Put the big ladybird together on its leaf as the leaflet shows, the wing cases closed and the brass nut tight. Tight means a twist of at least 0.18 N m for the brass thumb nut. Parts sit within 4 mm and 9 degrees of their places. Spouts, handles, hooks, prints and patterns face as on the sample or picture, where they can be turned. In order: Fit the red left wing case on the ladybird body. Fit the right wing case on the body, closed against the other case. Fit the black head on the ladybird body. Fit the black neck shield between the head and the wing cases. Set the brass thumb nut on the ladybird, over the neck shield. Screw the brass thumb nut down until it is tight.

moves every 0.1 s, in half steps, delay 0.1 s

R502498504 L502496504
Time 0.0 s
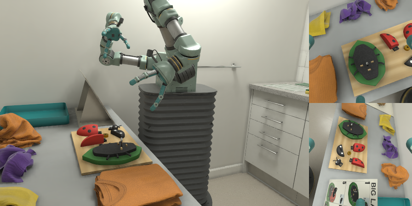C514 R441506571509561421401498488142t500418647i571541647m429541647e418525656 L483545472423561484462474589142t500582647i571459647m429459647e497459519

B500502501
B500509503
L502498501 B500518507
B500528511
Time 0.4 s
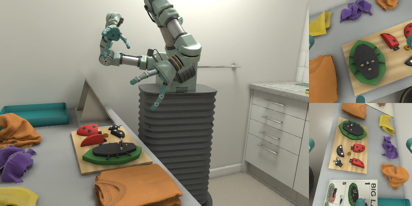C514 R441506568509561421401498487142t500418647i571541647m429541647e418525652 L485545470423562483461475588142t500582647i571459647m429459647e498459515

B499536514
R505498489 B499544517
B499551520
B499557523
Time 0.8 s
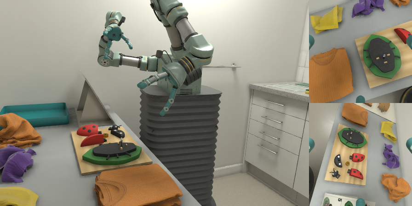C514 R448506547513561422402498482142t500418647i571541647m429541647e421525630 L496545451424562480457474586142t500582647i571459647m429459647e507459497

B498561524
B498565525
B498567526
B498568527
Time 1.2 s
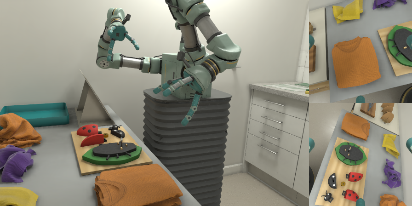C514 R459506516519561423403498475142t500418647i571541647m429541647e426525597 L514545423425562475451474583142t500582647i571459647m429459647e522459471

B498568527
B498566526
B498563524
B498558523
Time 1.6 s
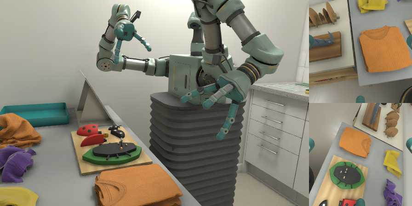C514 R474507484524561425405498468142t500418647i571541647m429541647e435525564 L535546396427562470445474579142t500582647i571459647m429459647e539459445

B499553521
B499546518
B499539515
B500531512
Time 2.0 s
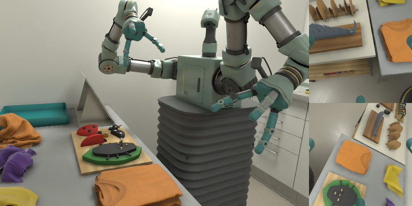C514 R486507463528561426407498463142t500418647i571541647m429541647e442525540 L552546378429562466441474576142t500582647i571459647m429459647e553459427

B500522509
B500512505
hold
L500494507
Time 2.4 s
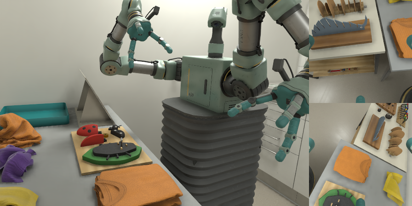C514 R490507456529561427408498462142t500418647i571541647m429541647e445526533 L557546372430562465439474575142t500582647i571459647m429459647e557459422

hold
hold
hold
hold
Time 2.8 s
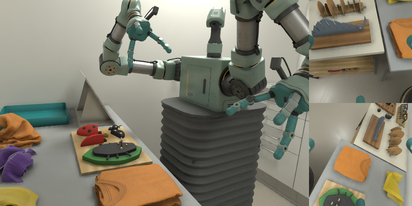C514 R489507457529561427408498462142t500418647i571541647m429541647e445525532 L557545373430562464439474575142t500582647i571459647m429459647e558459421

hold
hold
hold
R494506513503500502500t500507500i494496500m506496500
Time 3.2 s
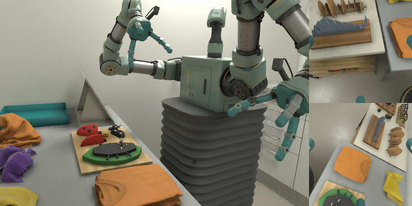C514 R490506456529561427408498462142t500418647i571541647m429541647e445525532 L557545373430562465439474575142t500582647i571459647m429459647e558459421

R485518521507502505500t500512500i490494500m510494500
R470538540514506508500t500511500i490495500m510495500 L502498501
R452558561519508511500t500509499i491495499m509495499
R434578583526512516500t500506500i491495500m509495500
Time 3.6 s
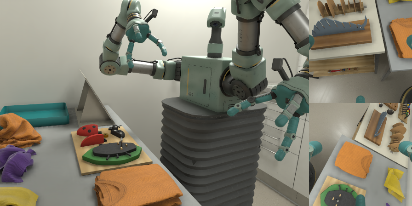C514 R486511461526566430407497464120t500432647i559534647m441534647e443526538 L557545373430562465439474575142t500582647i571459647m429459647e558459421

R421594598531512519500t500505500i491494500m509494500e477518609
R414602608535514523500t500505500i490494500m510494500e481516617
R412606611537514524500t500507500i490494500m510494500
R412608611537516524500t500508500i490494500m510494500
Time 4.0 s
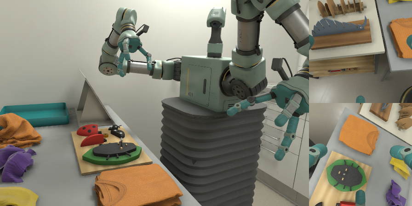C514 R473527476513579440405493469097t500439647i547527647m453527647e440528555 L557545373430562464439474575142t500582647i571459647m429459647e558459421

R412610611537516524500t500508500i491495500m509495500
R412610611537518524500t500508500i496498500m504498500
R409610612534518524500t500508500i497498500m503498500e512514614
R410610610533518526500t500508500e516518612
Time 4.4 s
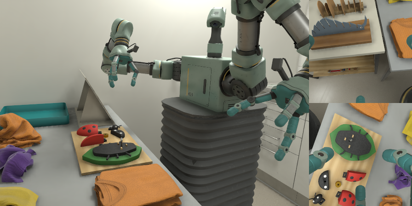C514 R458544493498590456404486476078t500450647i540523647m460523647e440530574 L557545373430562464439474575142t500582647i571459647m429459647e558459421

R410610610533518526500t500502500i493496499m507496499e519524604
R412610611535518527500t500513498i480489495m520489495
R413608610533518526500t500504499i496498499m504498499
R418602602530516526500t500501500i506504501m494504501
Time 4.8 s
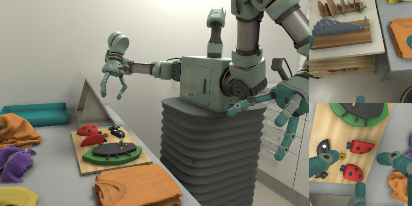C514 R445559508484594470404478481054t500459646i528516645m472516645e443532586 L557545373430562464439474575142t500582647i571459647m429459647e558459421

R428590591527514524500
R445570571521510519500i507504501m493504501
R461548551514508515500
R476528530
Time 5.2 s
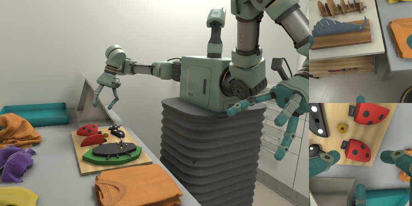C514 R433574522470594486406468484070t500457646i537522646m463522646e447535599 L557545373430562464439474575142t500582647i571459647m429459647e558459421

hold
hold
hold
hold
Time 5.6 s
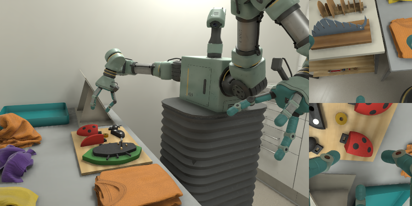C514 R432576524468594487407467485071t500457646i538522646m462522646e448536600 L557545373430562464439474575142t500582647i571459647m429459647e558459421

hold
hold
R504496501
R504494501
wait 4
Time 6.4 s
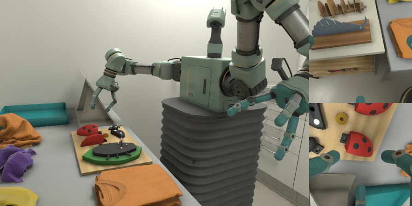C514 R432576524468594487407467485071t500457646i538522646m462522646e448536600 L557545373430562464439474575142t500582647i571459647m429459647e558459421

R498506499502500494500
R494514498505500486500
R486534495508500471500
R477550494512500459500
R470568491514498446500
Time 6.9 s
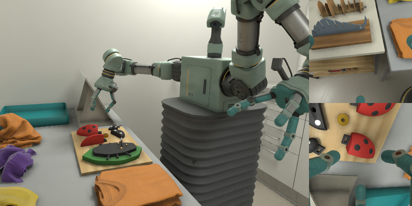C514 R431578524474596489405472484071t500457646i538522646m462522646e447536599 L557545373430562464439474575142t500582647i571459647m429459647e558459421

R466580489515498440500e479536439
R468590490514498442500
R474590492512500452500
R483584496508500469500
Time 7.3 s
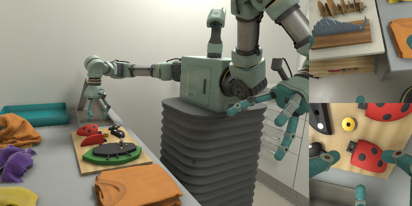C514 R427591522507600498402506482071t500457646i538522646m462522646e444543589 L556545373430562464439474575142t500582647i571459647m429459647e558459421

R491574499504500483500
R499560502
R502544501
R502528501
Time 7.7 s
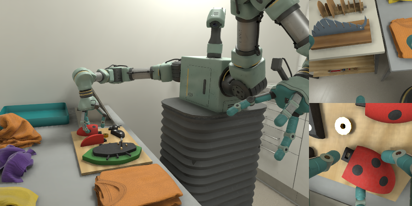C514 R425602522517598501403517483071t500457646i538522646m462522646e443547586 L557545373430562464439474575142t500582647i571459647m429459647e558459421

R500516500
hold
hold
hold
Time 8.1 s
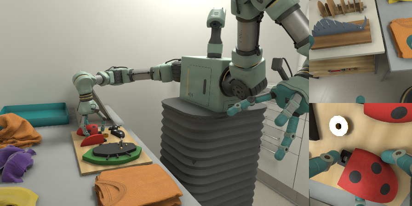C514 R425605522517599501403517483071t500457646i538522646m462521646e444548586 L557545373430562464439474575142t500582647i571459647m429459647e558459421

R502502501
R503498502m500502501
R504496501
R504492501m500503502
hold
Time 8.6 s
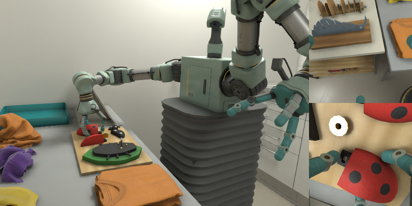C514 R425605522517599501403517483071t500457646i538522646m462521646e444548586 L557545373430562464439474575142t500582647i571459647m429459647e558459421

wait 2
Rm500501500
hold
Rm500500499
Ri492495500m509494499
Ri487493501m514491500
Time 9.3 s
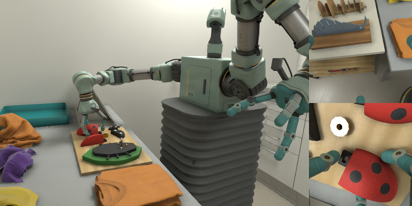C514 R425604522517599501403517483071t500457646i538522646m462523647e444548586 L557545373430562464439474575142t500582647i571459647m429459647e558459421

Ri487493501m513492500
Ri487492499m512492499
R502498501i485492498m515492498
Ri484494497m516494497
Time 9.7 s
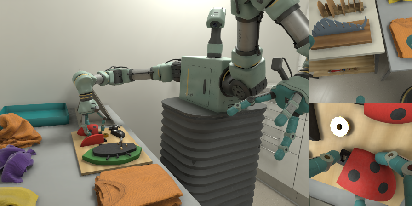C514 R425604522517599500403517483056t500457646i530514648m471514648e444548586 L557545373430562464439474575142t500582647i571459647m429459647e558459421

Ri485497497m516497497
Rm515499497
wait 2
R502490501
R503480500
R505460496
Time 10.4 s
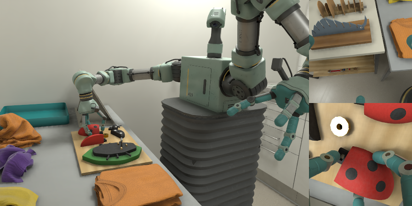C514 R425604522517599501403517483055t500457646i529513649m471512649e444547586 L557545373430562464439474575142t500582647i571459647m429459647e558459421

R509444487
R520434465500498500500
R533434443500496500500e485474448
R548444414500494500500e483480424
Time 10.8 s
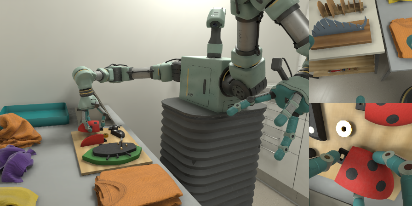C514 R427596519517599501403517483055t500457646i529513649m471512649e442543583 L557545373430562464439474575142t500582647i571459647m429459647e558459421

R561454393500492500500e484490405
R568464379500490500500e485492389
R573470373500490500500e491498378
R574472371500490500500
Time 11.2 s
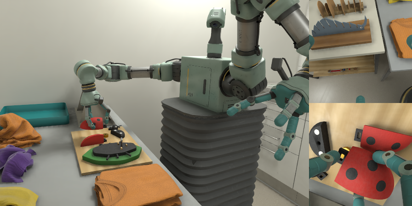C514 R435590503517598502404517478055t500457646i529513649m471512649e440541568 L557545373430562464439474575142t500582647i571459647m429459647e558459421

R572472370500492500500
R573470368500490500500
R574472371500490500500
R573476375500490500500e525486368
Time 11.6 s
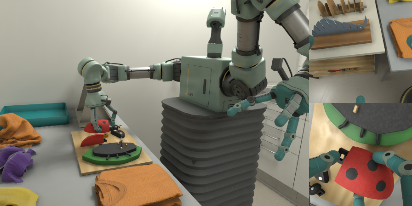C514 R446586483517598503405517474055t500457646i529513649m471512649e441539548 L557545373430562464439474575142t500582647i571459647m429459647e558459421

R567480384500492500500e530492377
R558488401498494499500
R544494424498496499500
R529500452
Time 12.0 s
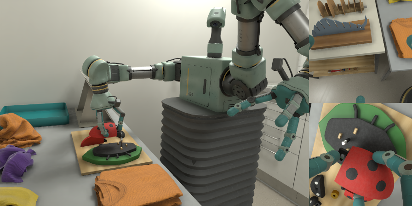C514 R456583465517598504406518470055t500457646i529513649m471512649e445538531 L557545373430562464439474575142t500582647i571459647m429459647e558459421

R516502474
hold
hold
hold
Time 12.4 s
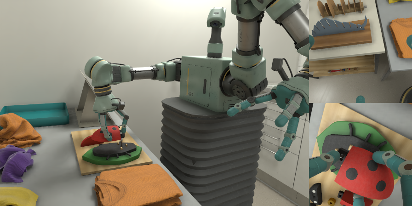C514 R458584460518598504407518469055t500457646i529513649m471512649e446538527 L557545373430562464439474575142t500582647i571459647m429459647e558459421

hold
hold
R502498504
R501498506
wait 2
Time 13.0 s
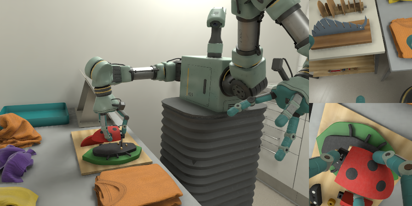C514 R459584460518598504407518469055t500457646i529513649m471512649e446538528 L557545373430562464439474575142t500582647i571459647m429459647e558459421

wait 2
R502502501499498502500
R502508501
R502518501
R500528500500500503500
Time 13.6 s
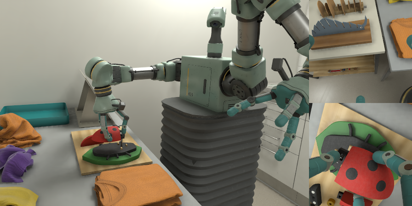C514 R459585460517598503407517468055t500457646i529513649m471512649e446539528 L557545373430562464439474575142t500582647i571459647m429459647e558459421

R500534500
R502538501
R502532501
R502524501
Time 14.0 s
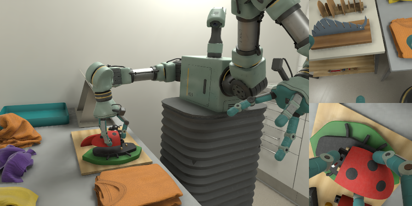C514 R458590460516599504407516468055t500457646i529513649m471512649e447543528 L557545373430562464439474575142t500582647i571459647m429459647e558459421

R500512503
hold
hold
hold
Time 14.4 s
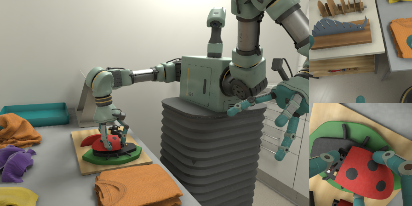C514 R458593460516599504407516468055t500457646i529513649m471512649e447544528 L557545373430562464439474575142t500582647i571459647m429459647e558459421

hold
R503498502497500500500
R503500502498500503500
R503500502495502507500
R505502503494502508500
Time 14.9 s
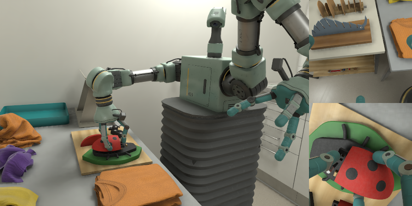C514 R459593460515599503406516468055t500457646i529513649m471512649e447544528 L557545373430562464439474575142t500582647i571459647m429459647e558459421

R503506502
R502510504
R500510503501500498500e504518498
R499510502502500494500e505516493
